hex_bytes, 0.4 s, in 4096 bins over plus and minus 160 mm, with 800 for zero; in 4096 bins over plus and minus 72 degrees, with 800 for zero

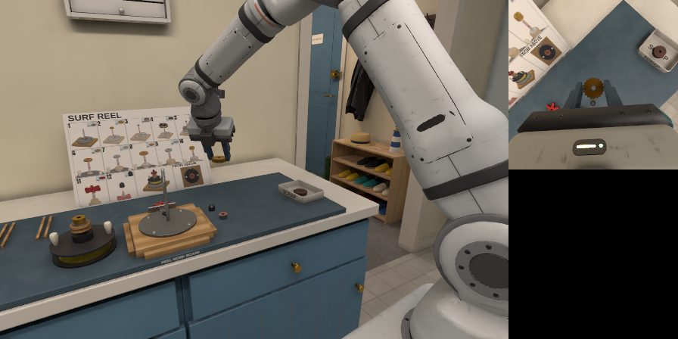R -101 220 793, 11 86 49, 98 0 -22, 40. Camera 381, 0 31 95, 100 1 0

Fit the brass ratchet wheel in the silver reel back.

51F63647D8187FF7D8FCE
